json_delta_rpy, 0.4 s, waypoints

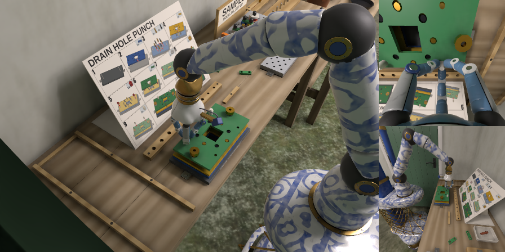R 498 71 64, 0 0 -100, 50 87 0, 10, tips 0 -13 146, 11 6 146, -12 7 146. Base. Camera 166 562 768, 37 -56 -75, -82 -57 2

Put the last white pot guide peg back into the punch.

{"arm": {"position": {"x": 0.0, "y": -0.1, "z": -0.2}, "grip": 0.11, "thumb": {"thumb_x": 0.0, "thumb_y": -4.2, "thumb_z": 0.1}, "index": {"index_x": 2.6, "index_y": 1.4, "index_z": -0.7}, "middle": {"middle_x": -3.1, "middle_y": 1.6, "middle_z": 0.2}}}
